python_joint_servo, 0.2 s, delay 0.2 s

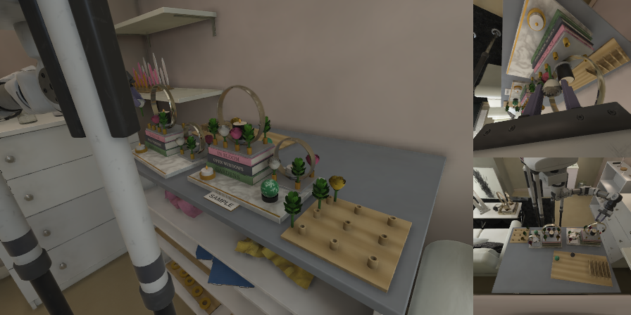R joints -87 83 73 99 63 92 -117, 661 206 218, 12 -55 -82, 98 19 1, 35. Torso joints 668. Base. Camera -133 -405 351, 88 26 -39, 25 -96 -7
arm.servo_j([-1.524, 1.452, 1.279, 1.734, 1.092, 1.613, -2.036])
arm.gripper.move(0.035)
torso.move(0.668)
base.move(0.000, 0.000, 0.000)

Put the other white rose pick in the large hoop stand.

arm.servo_j([-1.469, 1.428, 1.343, 1.722, 1.136, 1.543, -2.062])
arm.gripper.move(0.033)
torso.move(0.665)
